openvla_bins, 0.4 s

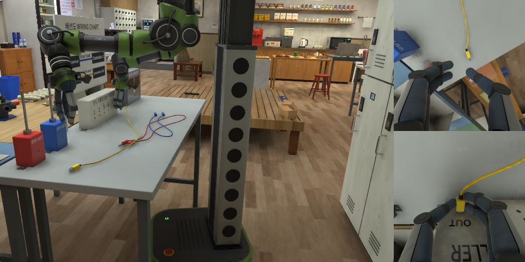R -393 -129 1615, -17 94 31, -5 30 -95, 10, tips 0 -12 145, 12 16 147, -12 14 147. L -396 -41 980, -3 95 30, 66 24 -71, 24, tips 0 21 145, 12 -20 146, -12 -20 146. Base. Camera 437, 3 -95 -31

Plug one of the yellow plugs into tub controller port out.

125 128 129 128 128 129 1 128 132 126 128 124 126 128 123 126 128 128 128 128 128 128 48 128 128 128 128 128 128 128 128 128 128 128 128
